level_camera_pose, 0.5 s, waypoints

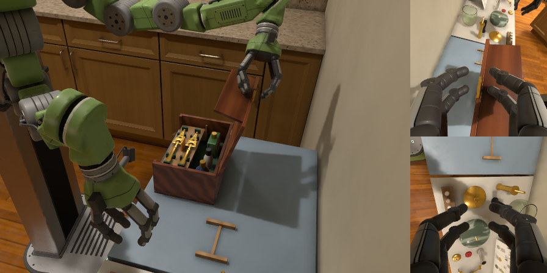R -118 541 408, 25 97 -6, 94 -26 -24, 35, tips 18 -25 147, 18 25 147, -18 25 147, -18 -25 147. L 151 454 801, -17 73 -66, -99 -14 10, 32, tips 18 24 147, 18 -24 146, -18 -25 147, -18 24 146. Base. Camera 1570, 2 61 79, 100 -3 0
R471635352525597494594474476035t500500500i500500500m500500500r500500500 L538614450483573434401486510032t500500500i500500500m500500500r500500500 B500500500

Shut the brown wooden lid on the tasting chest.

L538614450483573433401486510033t500501500m500509500
